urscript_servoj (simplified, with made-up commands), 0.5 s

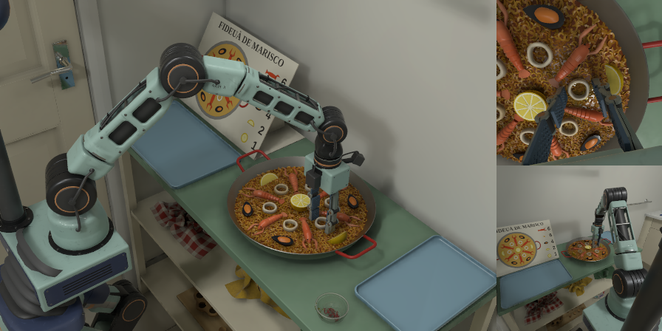R joints 21 41 -10 81 8 59 -33, 543 -270 822, 1 0 -100, -1 -100 0, 47. Torso joints 230. Base. Camera -302 -1101 1898, 47 63 -61, 80 -59 0
servoj([0.3699, 0.7197, -0.1798, 1.4052, 0.1414, 1.0237, -0.5673])
rq_move(168)
set_torso([0.230])
set_base([0.000, 0.000, 0.0000])

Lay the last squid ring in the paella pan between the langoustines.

servoj([0.3679, 0.6847, -0.1831, 1.3851, 0.1341, 1.0778, -0.5619])
